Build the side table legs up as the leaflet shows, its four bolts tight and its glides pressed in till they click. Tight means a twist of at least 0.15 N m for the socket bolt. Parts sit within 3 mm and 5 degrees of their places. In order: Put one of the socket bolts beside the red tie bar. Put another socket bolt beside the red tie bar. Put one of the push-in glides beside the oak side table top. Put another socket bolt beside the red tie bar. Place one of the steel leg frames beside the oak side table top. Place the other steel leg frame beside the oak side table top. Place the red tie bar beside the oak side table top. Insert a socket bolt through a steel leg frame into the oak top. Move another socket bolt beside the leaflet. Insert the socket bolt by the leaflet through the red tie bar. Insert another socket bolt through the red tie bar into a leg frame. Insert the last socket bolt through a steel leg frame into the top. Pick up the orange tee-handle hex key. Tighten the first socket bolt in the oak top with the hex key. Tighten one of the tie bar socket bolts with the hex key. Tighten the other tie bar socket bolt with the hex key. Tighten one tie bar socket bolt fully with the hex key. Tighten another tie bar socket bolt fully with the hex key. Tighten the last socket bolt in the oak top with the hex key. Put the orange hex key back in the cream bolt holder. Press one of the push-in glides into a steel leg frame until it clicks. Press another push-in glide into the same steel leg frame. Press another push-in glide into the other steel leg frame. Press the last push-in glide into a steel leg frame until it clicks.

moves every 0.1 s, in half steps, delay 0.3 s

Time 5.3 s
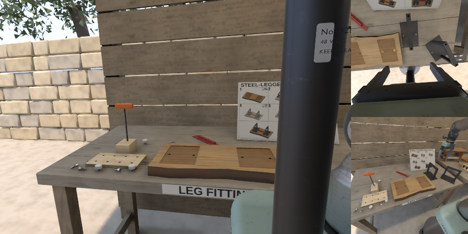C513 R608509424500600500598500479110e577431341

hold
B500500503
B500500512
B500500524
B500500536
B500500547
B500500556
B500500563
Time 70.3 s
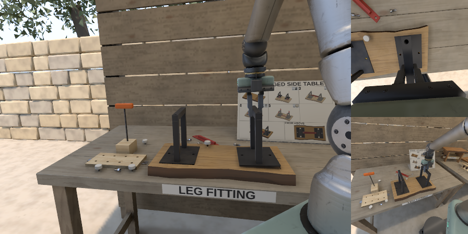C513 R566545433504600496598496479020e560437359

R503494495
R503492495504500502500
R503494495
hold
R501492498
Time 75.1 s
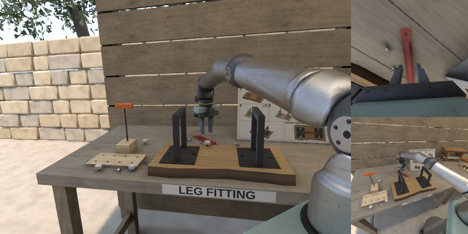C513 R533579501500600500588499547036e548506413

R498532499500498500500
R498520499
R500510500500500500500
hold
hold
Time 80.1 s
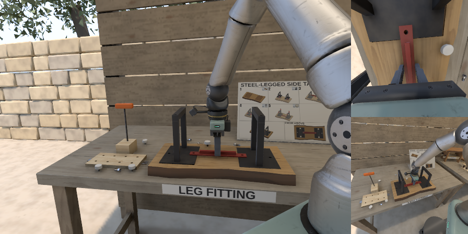C513 R535580439500600500520500598031e554453382

R528458542496494478500
R537462558495492470500
R545478574495490463500
R551496584496492457500
R549518590495492454500e442586562
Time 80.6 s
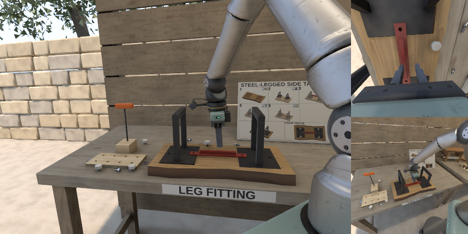C513 R540571446513599498516500599031e550454383

R550530593495492454500
R548534589497492455500
R546536579498492458500
R536532560498494465500
R525524543500496475500
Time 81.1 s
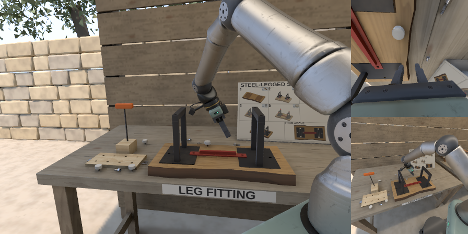C513 R554573470552586495509500600031e538478399

R513516523500496487500
R505512507
R502508501
hold
hold
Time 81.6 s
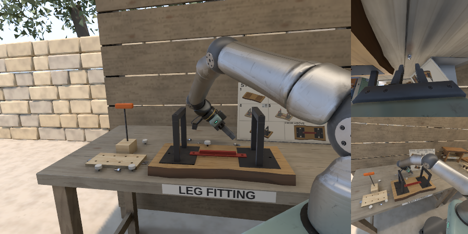C513 R561580482571571497504500600031e534495406

hold
R504508500500502500500
R509518500
R512530499500504500500
R512534499500506500500
R509528500
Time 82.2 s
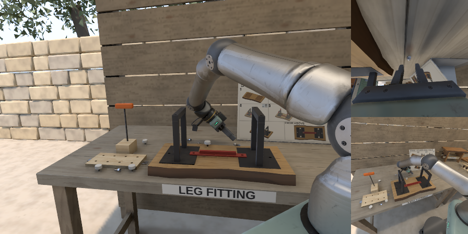C513 R561581482571571496505500600031e534497406

R503516499
R500506500
hold
R500500500502500501470
hold
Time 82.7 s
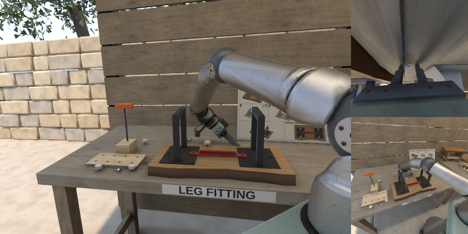C513 R563588482570571494508500600031e535502408

hold
hold
hold
hold
R503494499
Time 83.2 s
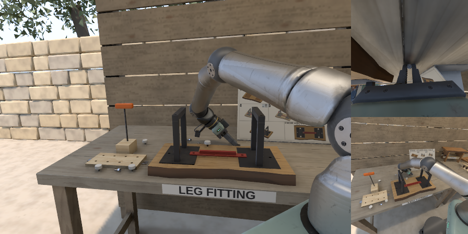C513 R563588482570571495508499600012e535501408

R507488499500500504500
R519480494500498513500
R533472488499496522500
R552460483502496535500
R567456477502496547500
R576454468500494555500
R574456460501492557500
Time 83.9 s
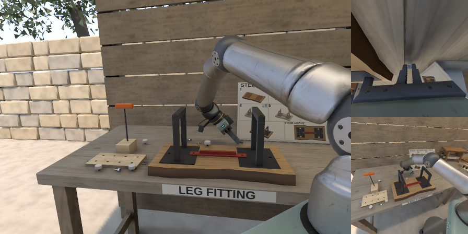C513 R569583481561580496505500600012e544485405

R558464447502494560500
R535474430500494559500
R509488416498494558500
R488498403498496558500
R476504392498496558500
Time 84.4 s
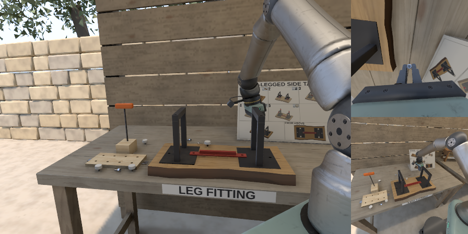C513 R587572469512599500500500600012e579461392

R468508390497496557500
R469512402495498552500
R474514418497498544500
R481514442499498531500
R488514464499498520500
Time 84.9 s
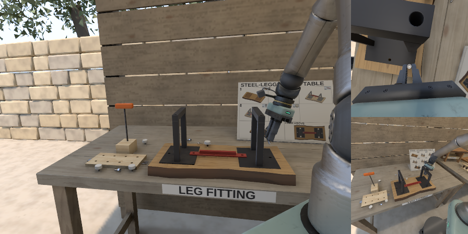C513 R583572441460592499496500600012e605455376

R493514483
R498510495498500504500
hold
hold
hold
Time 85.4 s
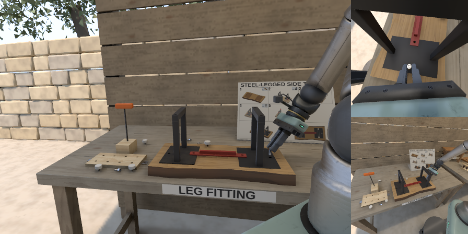C513 R579575429442582497495499600012e614458373

R500502500
R503504499
R504508497
R503508499
R500508500
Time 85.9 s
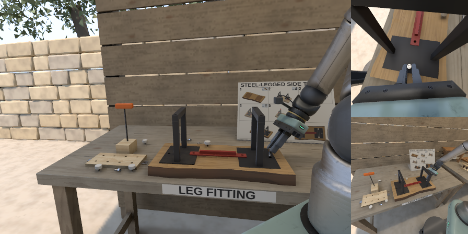C513 R579576429442581497495500600012e615459373

R500510500
R500510500
R500510500
R500508500
R500506500
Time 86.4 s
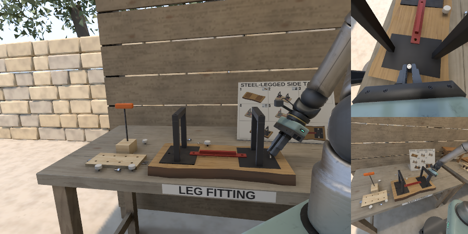C513 R580579429442581497495500600012e616460374

hold
hold
hold
hold
R500498500500500500514
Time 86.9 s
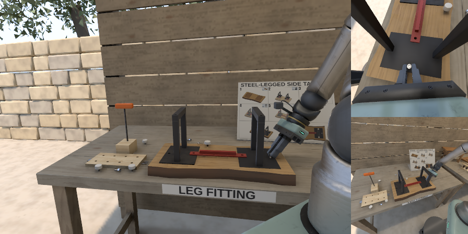C513 R580580429442581497495500600012e616461375

hold
R500500500
hold
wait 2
R504494502
R505486503
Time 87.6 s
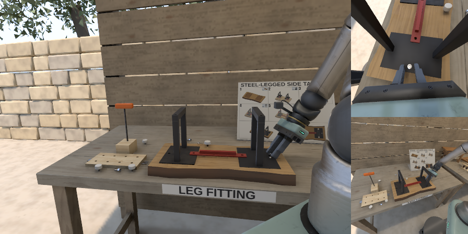C513 R580580429442581497495500600026e616461375

R510476510502500496500
R514468525501502494504
R517464550500504487500
R518464573500506479500
R514466593500506475500
R510472605501508473500
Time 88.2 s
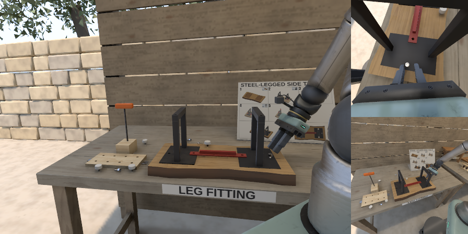C513 R582574433445584498496500600030e612457374

R496480605500510475500
R479488598499510477500
R453500584499510481500
R429510573500510487500
R412518562500512491500
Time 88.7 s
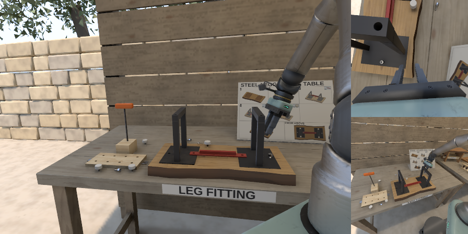C513 R584566460466594501503500600030e597460386

R401522554501512494500
R397524549501512494500
R396524546499512493500
R394524541498516490500
R394522537497518485500
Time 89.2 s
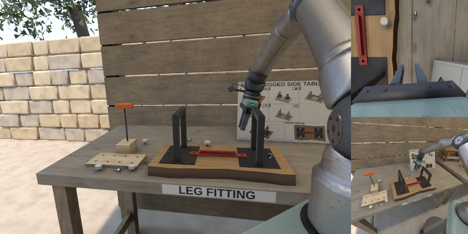C513 R561569479476597503514500599030e579469399

R401520529495520479500
R411522523495520479500
R428520516496516482500
R449520511496512486500
R472516506498508492500
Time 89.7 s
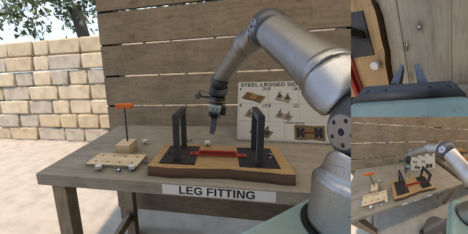C513 R533576489491600503530500595030e554483406

R490512502
R497506501
hold
hold
hold
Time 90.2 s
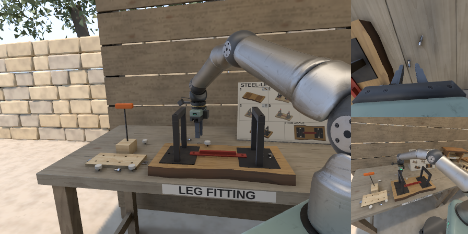C513 R523580491500600500538500593030e546491408

R501506498
R501512498
R498524499
R498532499
R499532497
R499526497
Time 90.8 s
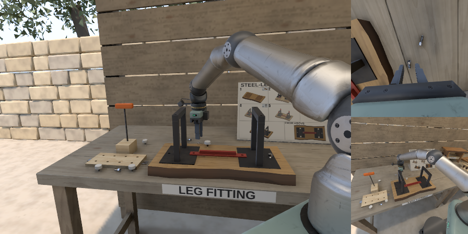C513 R523582490500600501538500593030e546492409

R498518499
R500510500
R500504500
hold
R500500500498502499470
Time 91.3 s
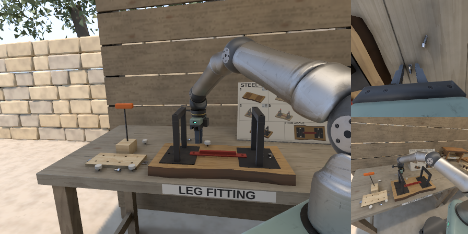C513 R523589490500600500538500593030e546495410

hold
R500500500500500500500
hold
hold
hold
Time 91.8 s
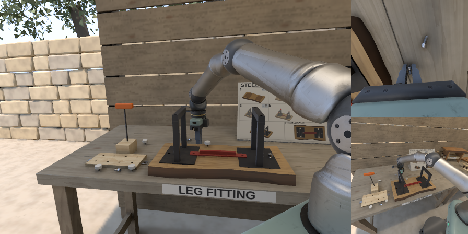C513 R523589490500600500538500592012e546496410

R504494502
R509488500500498500500
R526480498500494500500
R545476497500490500500
R570476497500482500500
R591482494500476500500
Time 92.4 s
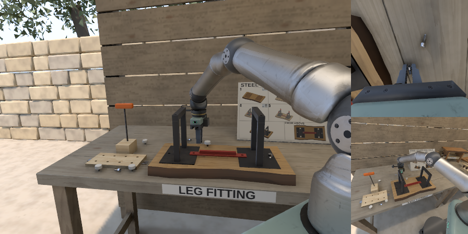C513 R524588490500600500537500593012e548493409

R608492494500472500500
R612502494500470500500
R603510494498474499500
R590514496498482499500
R569518498500490500500
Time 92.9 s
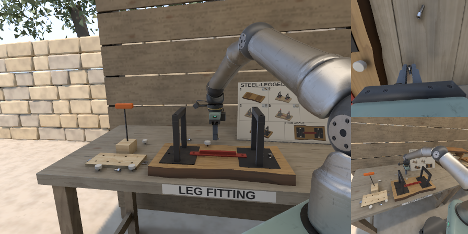C513 R548583489500600500517500599012e563485408

R550518500
R528516499501498498500
R510514498
R503510499
hold
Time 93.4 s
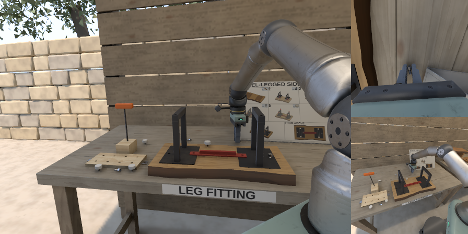C513 R568588488500600500504500600012e573486409

hold
hold
R497500501500500500517
hold
R500502500
hold
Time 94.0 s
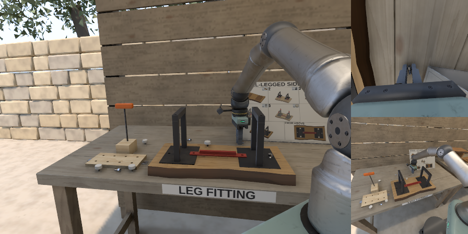C513 R569589488501600500504500600012e572486409

hold
hold
R498492499499500497500
R496484500500500491500
R490474502500500479500
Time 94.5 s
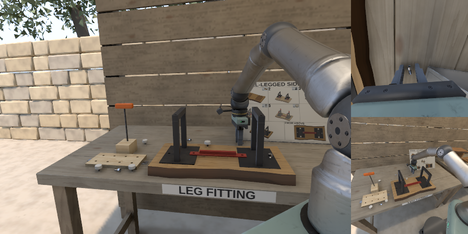C513 R569590488501600500504500600029e572486409

R488472501498500465500
R496476500498500449500
R505484498497500437500
R510494498497500433500
R512498499497500433500
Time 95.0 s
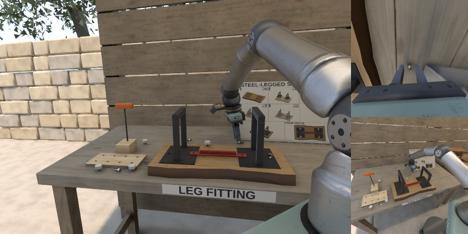C513 R567583488527596499504500600029e558486408

R504496500498500440500
R493492501498500449500
R488490501499500463500
R488492501499500477500
R494494499
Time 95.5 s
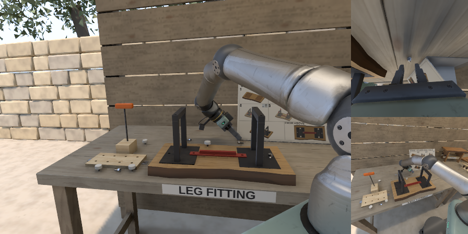C513 R568581488575566497504500600029e536503409

R497498501499500497500
R500500500
hold
hold
hold
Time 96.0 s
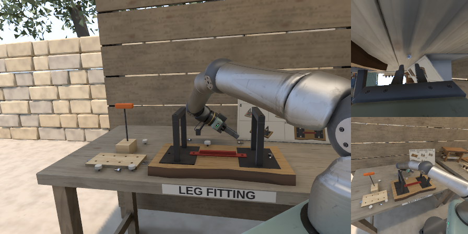C513 R566580488582558497504500600029e533509409

R504508500500502500500
R509518500
R512530502500504500500
R513532500
R509528500500502500500
R504514500
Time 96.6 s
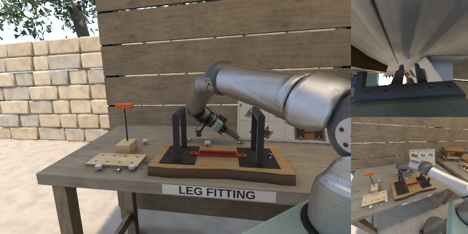C513 R567583488582558496505500600029e534512410

R502508501
hold
R500502500500500500471
hold
hold
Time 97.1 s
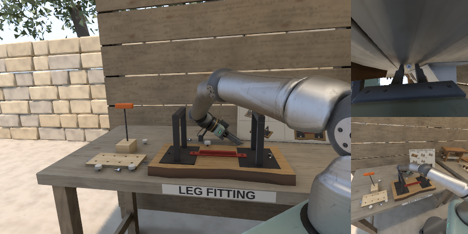C513 R569588488582558494507500600029e535516411

hold
hold
hold
R496496498501500503500
R492488494502502505500
R476474481503504515500
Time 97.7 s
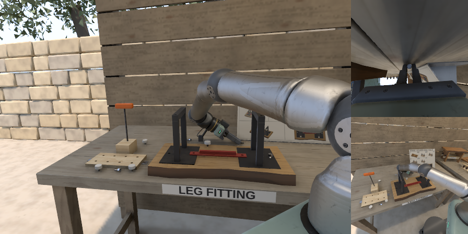C513 R569588488582558494507500600012e535516411

R458466468506508528500
R436458450507512542500e499382468
R420454437508516554500
R409452429511518560500
R405456424511518565500
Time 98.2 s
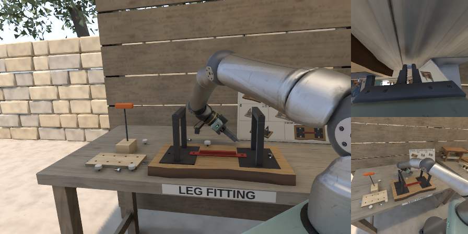C513 R560581481567574493513498599012e534496406

R402460420513518566500
R402466420517518566500
R405478422520518565500
R411488425521518563500
R425504437519516558500
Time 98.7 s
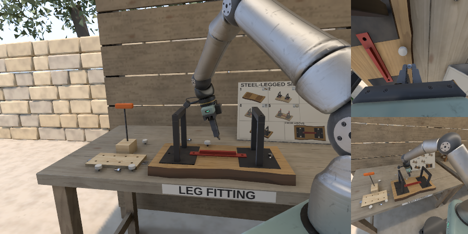C513 R534569460513599498530498595012e546460388

R440518452519514549500
R460526469515510535500
R477528483510506524500
R489522494
R498514499
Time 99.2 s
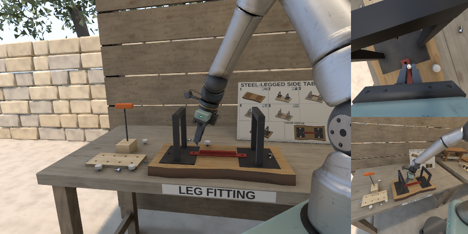C513 R515571444467593517544499590012e563449380

R498506499
hold
hold
hold
R500502500
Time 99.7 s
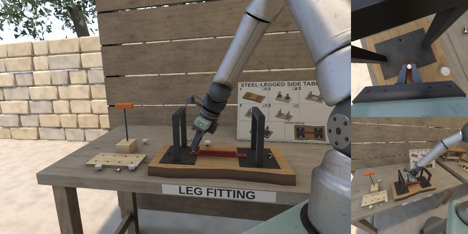C513 R513574443462591519545500589012e567452383

R501506498501502503500
R503508499
R503510499500500500500
R500510500
R500510500
R500514500
R500500500
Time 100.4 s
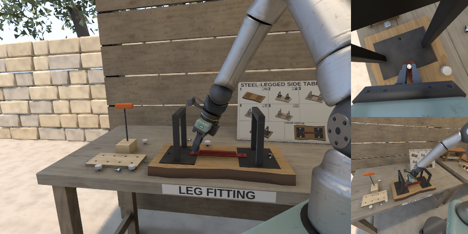C513 R514576443461590520546500589012e568453384

hold
hold
hold
hold
hold
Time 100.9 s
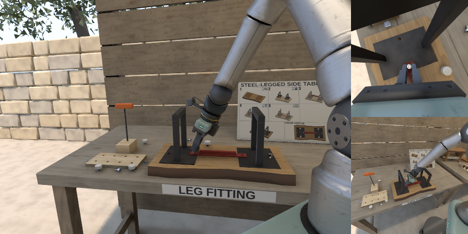C513 R514576443462590520546500589012e568453384

R500502500
R500506500
R500510500
R500512500
R500508500
R500504500
hold
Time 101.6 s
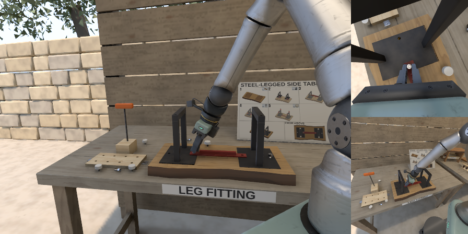C513 R514578443462590520546500589012e568454386

hold
R500500500500500500514
hold
hold
hold
hold
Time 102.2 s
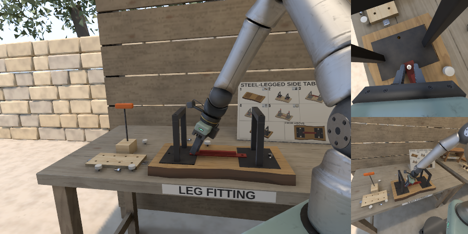C513 R514579443462590520546500589026e568454386

hold
R503494499
R505484498498500499500
R512474502496506495500
R519466508493516492503
R529460518487532486500
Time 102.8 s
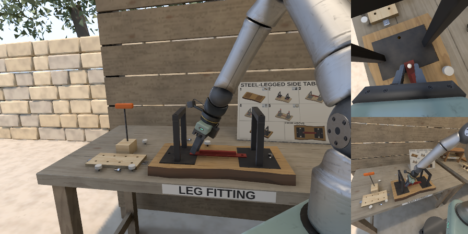C513 R514577443462590519546500589026e568453385

R541458529480546482500
R546462541476560478500
R549470544470570475500
R539480541467576478500
R532492538466580482500
